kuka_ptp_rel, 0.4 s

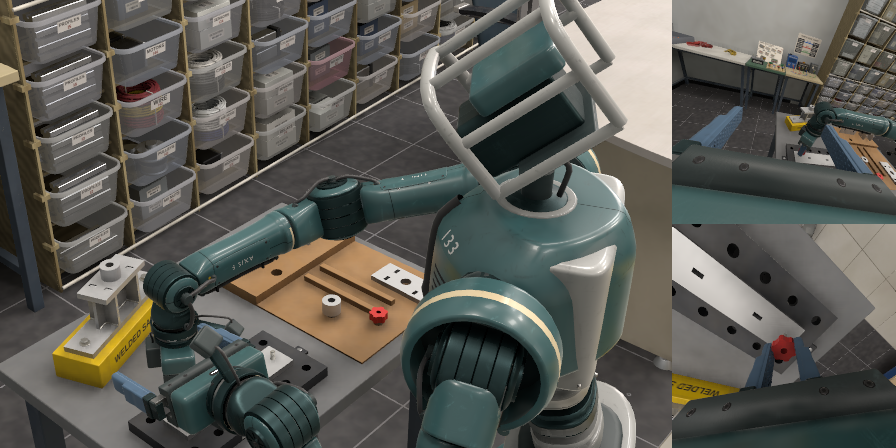R joints 75 -9 -83 52 -108 88 -149, 510 88 72, 1 0 -100, -48 88 0, 28. L joints 7 34 43 139 -100 81 -5, 395 317 363, 87 -46 -18, -46 -89 3, 110. Torso joints 419. Base. Camera -78 1122 1124, 27 -80 -54, -95 -31 0

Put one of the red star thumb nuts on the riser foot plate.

R: PTP_REL {A1 -0.69, A2 -0.27, A3 -0.49, A4 -0.78, A5 -0.31, A6 -0.89, A7 -0.33}
R: GRIP(0.0)
